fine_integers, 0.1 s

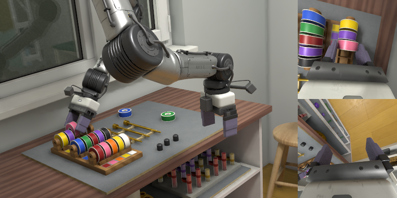R 329 -118 147, 0 0 -100, 64 -77 1, 94. L -177 37 82, -33 -55 -77, -86 51 0, 53. Camera 453 -1286 628, -25 92 -31, 97 23 -10
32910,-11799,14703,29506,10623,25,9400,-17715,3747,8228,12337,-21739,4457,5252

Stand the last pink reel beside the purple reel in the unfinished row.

32923,-11781,14702,29510,10624,30,9400,-17690,3774,7765,12275,-21769,4440,4675
